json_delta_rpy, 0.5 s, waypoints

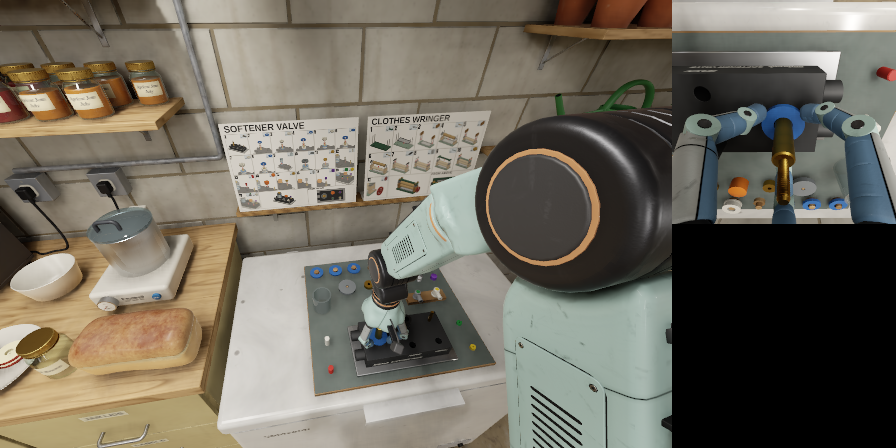R 372 43 79, 0 0 -100, 50 87 0, 39, tips 0 -28 147, 23 13 147, -25 14 146. Base. Camera 56 197 704, 77 -12 -63, -15 -99 0

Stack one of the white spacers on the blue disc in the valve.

{"arm": {"position": {"x": 19.8, "y": -8.7, "z": 51.1}, "grip": 0.39, "thumb": {"thumb_x": 0.0, "thumb_y": -8.0, "thumb_z": 0.0}, "index": {"index_x": 8.0, "index_y": 4.3, "index_z": 0.0}, "middle": {"middle_x": -5.1, "middle_y": 2.9, "middle_z": 0.0}}, "base": {"forward": -0.1, "left": 0.0, "turn_left": 0.0}}
